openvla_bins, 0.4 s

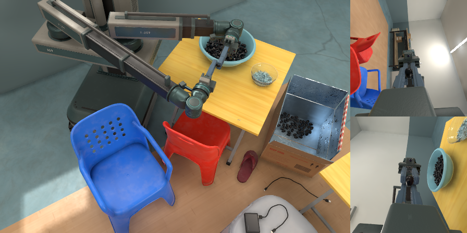R 161 -217 1206, 38 -77 51, -1 55 84, 9. L 184 -216 1206, -38 77 -51, 1 -55 -83, 16. Camera 1693, 2 -55 -84

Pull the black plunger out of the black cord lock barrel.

120 125 130 128 128 128 28 128 128 128 128 128 128 28
